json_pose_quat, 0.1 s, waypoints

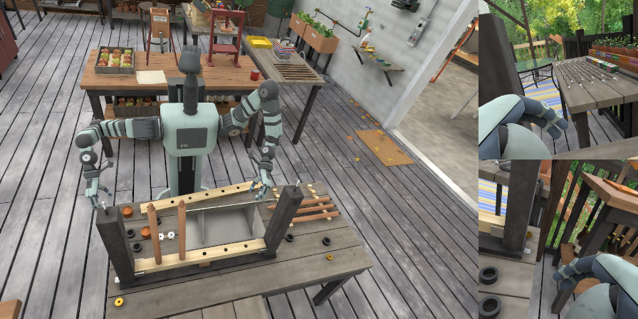R 300 -400 821, 21 45 -87, 91 -42 0, 65, tips 13 0 104, 20 78 105, 5 78 105, -8 34 55. L 461 221 959, 31 -62 -72, -95 -24 -20, 36, tips 12 -15 104, 20 -64 105, 5 -64 105, -8 -34 56. Base. Camera 1093 -147 1814, -67 29 -68, 26 95 15
{"right": {"position": [0.300, -0.400, 0.821], "rotation": [0.137, -0.814, -0.522, -0.214], "gripper": 0.065, "thumb": [0.013, 0.000, 0.104], "index": [0.020, 0.078, 0.105], "middle": [0.005, 0.078, 0.105], "ring": [-0.008, 0.034, 0.055]}, "left": {"position": [0.461, 0.221, 0.959], "rotation": [0.149, 0.707, -0.600, 0.345], "gripper": 0.036, "thumb": [0.012, -0.015, 0.104], "index": [0.020, -0.064, 0.105], "middle": [0.005, -0.064, 0.105], "ring": [-0.008, -0.034, 0.056]}, "base": [0.000, 0.000, 0.000]}

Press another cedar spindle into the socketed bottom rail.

{"right": {"position": [0.301, -0.400, 0.821], "rotation": [0.136, -0.813, -0.524, -0.213], "gripper": 0.066, "thumb": [0.013, 0.001, 0.104], "index": [0.020, 0.079, 0.105]}, "left": {"position": [0.420, 0.315, 0.927], "rotation": [0.070, 0.710, -0.652, 0.258], "thumb": [0.014, -0.014, 0.104], "index": [0.021, -0.064, 0.105]}}
